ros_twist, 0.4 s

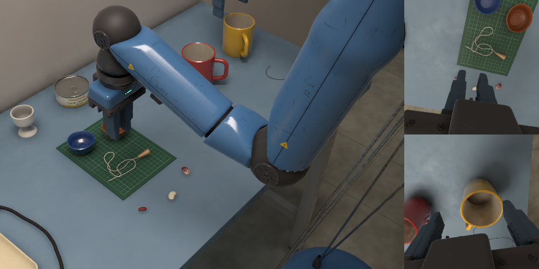R 610 -243 943, 0 0 -100, 0 -100 0, 94. L 466 283 957, 9 2 -100, 5 -100 -1, 20. Camera -90 715 1614, 45 -56 -70, -76 -65 3

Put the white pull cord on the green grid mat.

finished: true
